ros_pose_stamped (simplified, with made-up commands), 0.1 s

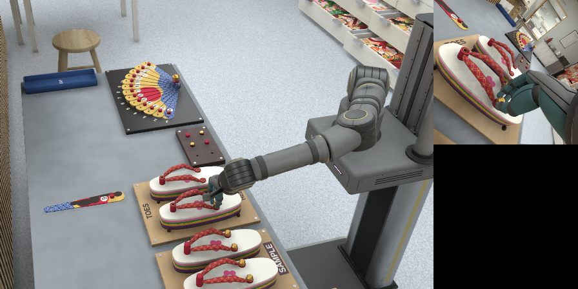R 542 114 65, 0 -3 -100, 1 -100 3, 7, tips 11 30 104, 20 48 105, 4 50 105. Base. Camera 884 1031 984, -28 -75 -60, -95 31 5
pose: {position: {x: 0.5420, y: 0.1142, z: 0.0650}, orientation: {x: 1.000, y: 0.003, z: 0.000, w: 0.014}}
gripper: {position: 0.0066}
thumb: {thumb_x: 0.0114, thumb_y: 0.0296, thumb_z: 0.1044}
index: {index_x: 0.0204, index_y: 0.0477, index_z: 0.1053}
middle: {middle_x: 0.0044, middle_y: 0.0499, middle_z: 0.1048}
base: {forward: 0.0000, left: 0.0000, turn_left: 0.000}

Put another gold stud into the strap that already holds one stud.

pose: {position: {x: 0.5415, y: 0.1148, z: 0.0583}, orientation: {x: 1.000, y: 0.003, z: 0.000, w: 0.023}}
gripper: {position: 0.0000}
thumb: {thumb_x: 0.0146, thumb_y: 0.0492, thumb_z: 0.0967}
index: {index_x: 0.0183, index_y: 0.0389, index_z: 0.1018}
middle: {middle_x: 0.0043, middle_y: 0.0410, middle_z: 0.1004}
base: {forward: -0.0001, left: 0.0002, turn_left: 0.000}
